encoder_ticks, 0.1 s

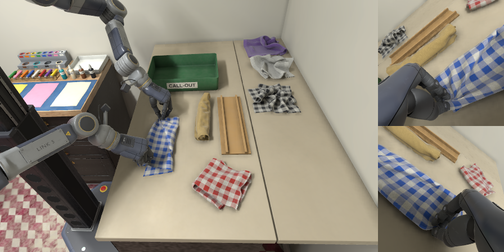R joints 77 40 -133 107 -7 -55 72, 383 -110 16, 3 11 -99, 100 4 4, 0, tips 15 36 125, 23 50 126, 6 53 125, -10 43 56, -22 42 51. L joints 53 56 -125 101 8 -50 81, 425 105 19, -1 -10 -99, -99 14 0, 0, tips 14 -36 126, 23 -50 126, 6 -51 126, -10 -43 56, -22 -42 51. Torso joints 783. Base. Camera 602 -599 641, -8 71 -70, 100 4 -7
2921,2501,532,3267,1972,1418,2871,0,15,36,125,23,50,126,6,53,125,-10,43,56,-22,42,51,2656,2683,625,3196,2143,1480,2970,0,14,-36,126,23,-50,126,6,-51,126,-10,-43,56,-22,-42,51,783,0,0,2048

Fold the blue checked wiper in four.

2918,2501,535,3264,1976,1416,2868,0,17,57,118,21,40,122,5,45,121,-11,43,55,-21,41,51,2656,2685,626,3198,2145,1478,2969,0,17,-59,118,21,-40,122,6,-42,121,-10,-44,56,-21,-41,52,783,0,0,2048
